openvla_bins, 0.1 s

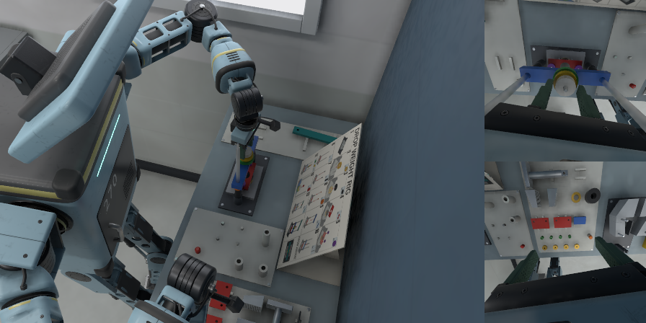R -93 334 902, -1 58 81, -9 81 -58, 110. L 11 -39 1252, -1 58 81, -43 73 -53, 46. Base. Camera 1182, 1 -58 -81

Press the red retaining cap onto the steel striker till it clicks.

128 128 128 128 128 128 255 117 126 127 128 128 128 107 128 128 128
